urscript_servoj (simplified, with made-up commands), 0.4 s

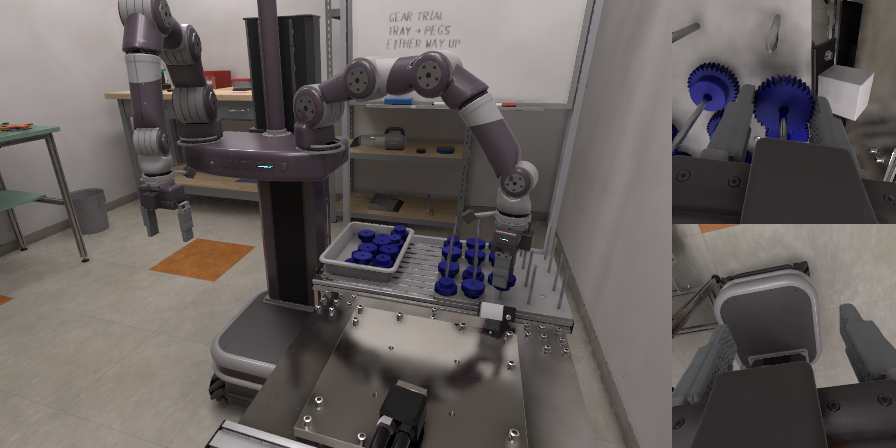R joints -17 18 39 113 0 10 16, 333 -106 131, 0 0 -100, 0 -100 0, 94. L joints 75 65 8 70 0 36 -1, 188 669 63, 0 0 -100, 96 -27 0, 50. Torso joints 578. Base. Camera 1045 582 524, -87 -31 -39, -33 94 -2
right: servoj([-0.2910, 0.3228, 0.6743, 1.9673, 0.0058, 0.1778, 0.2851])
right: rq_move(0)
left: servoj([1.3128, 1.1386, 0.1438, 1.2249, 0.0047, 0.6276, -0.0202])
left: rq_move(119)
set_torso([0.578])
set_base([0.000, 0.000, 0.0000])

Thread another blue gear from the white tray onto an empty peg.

right: servoj([-0.2905, 0.3232, 0.6744, 1.9670, 0.0048, 0.1777, 0.2857])
left: servoj([1.3125, 1.2183, 0.1529, 1.1688, 0.0014, 0.5881, -0.0172])
left: rq_move(78)
set_base([0.000, 0.000, -0.0001])
